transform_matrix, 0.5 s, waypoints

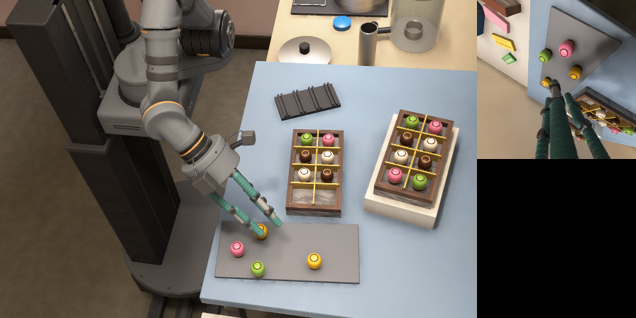R 392 -314 941, 63 -24 -74, -69 26 -67, 38. Base. Camera 571 -888 1947, -21 57 -80, 97 19 -12
matrix: -0.355 -0.690 0.631 0.392 -0.935 0.263 -0.238 -0.314 -0.002 -0.675 -0.738 0.941; gripper: 0.038
base: 0.000 0.000 0.000

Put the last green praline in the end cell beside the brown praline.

matrix: -0.383 -0.675 0.631 0.368 -0.924 0.279 -0.262 -0.383 0.001 -0.683 -0.730 0.929
